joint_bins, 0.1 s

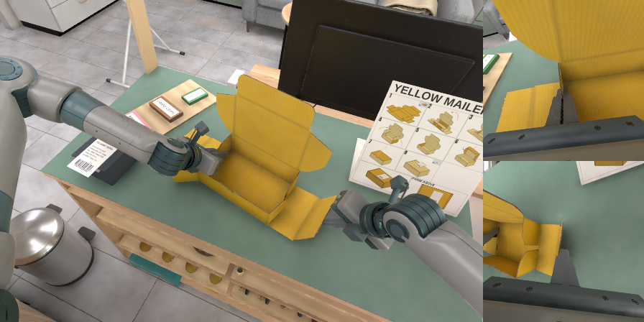R joints 100 41 -100 107 95 -56 69, 634 -91 854, 21 43 -88, -1 -90 -44, 0. L joints 106 51 -122 127 34 -63 95, 665 265 820, 73 -1 -68, -1 -100 0, 2. Torso joints 544. Base. Camera 247 -75 1490, 51 33 -79, 58 -81 4

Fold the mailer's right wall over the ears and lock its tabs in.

132 123 129 127 130 123 131 0 128 128 128 128 128 128 128 0 128 128 128 128
